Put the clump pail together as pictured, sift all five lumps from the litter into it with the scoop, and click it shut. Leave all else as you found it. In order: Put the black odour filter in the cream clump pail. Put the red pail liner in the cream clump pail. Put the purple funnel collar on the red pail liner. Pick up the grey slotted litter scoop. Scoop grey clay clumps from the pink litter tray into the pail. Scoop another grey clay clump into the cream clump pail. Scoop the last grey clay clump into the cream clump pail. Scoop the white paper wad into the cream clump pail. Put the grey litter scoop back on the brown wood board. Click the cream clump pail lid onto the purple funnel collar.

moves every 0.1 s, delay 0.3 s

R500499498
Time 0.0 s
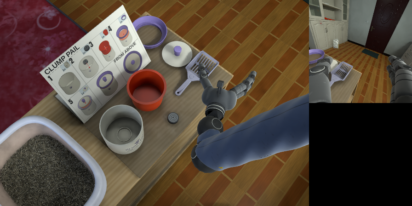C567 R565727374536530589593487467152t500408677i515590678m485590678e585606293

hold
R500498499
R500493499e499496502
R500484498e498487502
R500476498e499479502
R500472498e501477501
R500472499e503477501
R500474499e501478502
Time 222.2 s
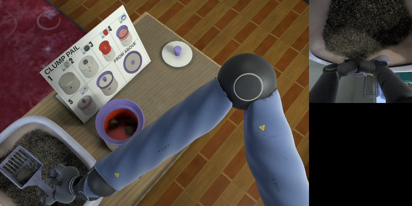C567 R412759289429569514488508401000t500497665i515473615m485532678e553636319

R536494531488500485500
R518490514489500488500
R476490472492500491500e464500484
R480496479e475498488
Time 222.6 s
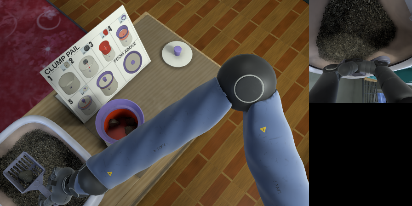C567 R414759286443582503489496401000t500497665i515473616m485532678e554634318

R519501522502500500500e528502513
R521503520506500508500e526505515
R483505476509500513500e475505492
R474506472512500513500e468504489
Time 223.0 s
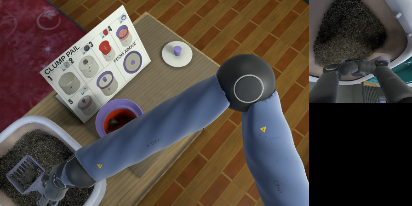C567 R413758285449586498488491401000t500497665i515474617m485532678e552633317

R504503515512500513500e515508512
R516498528509500511500
R493497494
R480500473499500499500
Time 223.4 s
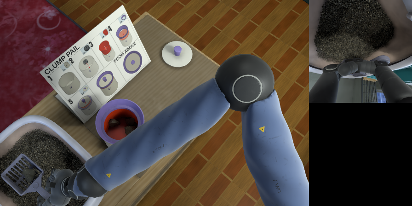C567 R408760281437577508489502401000t500497665i515474617m485532678e545634314

R497501488495500493500e495498496
R514498506494500493500
R514497507
R505499502
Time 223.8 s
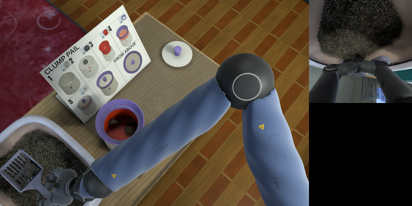C567 R407760281434574510489504401000t500497665i515474617m485532678e546636316

hold
hold
hold
hold
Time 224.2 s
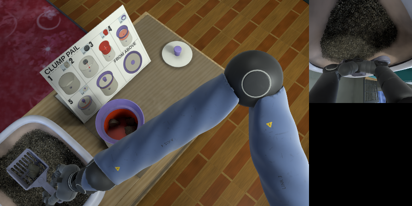C567 R412760284437577507490500401000t500497665i515474617m485532678e550635317

hold
hold
hold
hold
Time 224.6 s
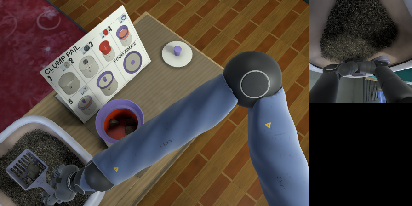C567 R412760284437578507490500401000t500497665i515474617m485532678e550634317

hold
hold
hold
hold
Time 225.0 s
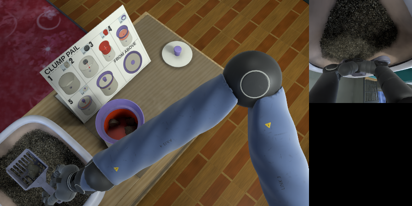C567 R411760284437578507490500401000t500497665i515474617m485532678e550635317

hold
hold
hold
hold
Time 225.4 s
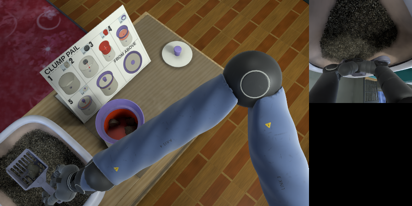C567 R411760284437578507490500401000t500497665i515474617m485532678e550635317

hold
hold
hold
hold
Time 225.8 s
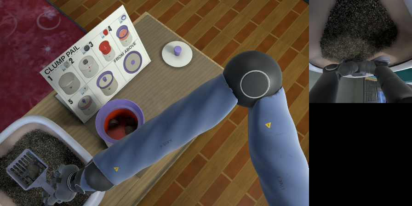C567 R411760284437578507490500401000t500497665i515474617m485532678e550635317

hold
hold
hold
hold
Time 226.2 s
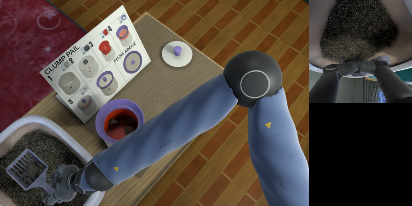C567 R411760284437578507490500401000t500497665i515474617m485532678e550635317

hold
hold
hold
hold
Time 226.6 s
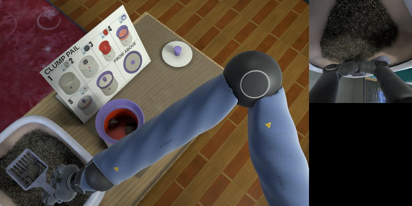C567 R411760284437578507490500401000t500497665i515474617m485532678e550635317

hold
hold
hold
hold
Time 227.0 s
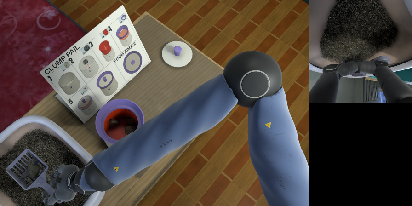C567 R411760284437578507490500401000t500497665i515474617m485532678e550635317

hold
hold
hold
hold
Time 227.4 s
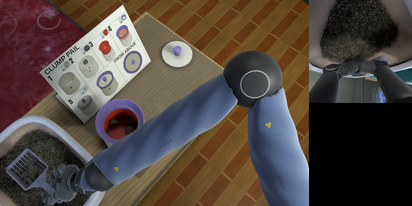C567 R411760284437578507490500401000t500497665i515474617m485532678e550635317

hold
hold
hold
hold
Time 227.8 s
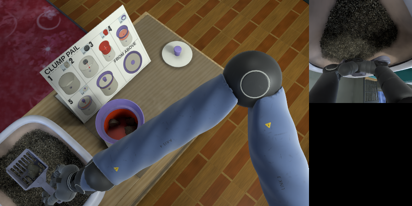C567 R411760284437578507490500401000t500497665i515474617m485532678e550635317

hold
hold
hold
hold
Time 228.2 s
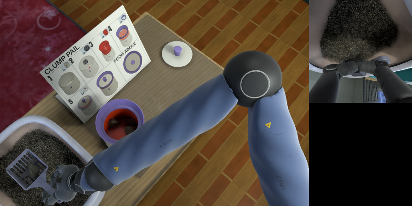C567 R411760284437578507490500401000t500497665i515474617m485532678e550635317

hold
hold
hold
hold
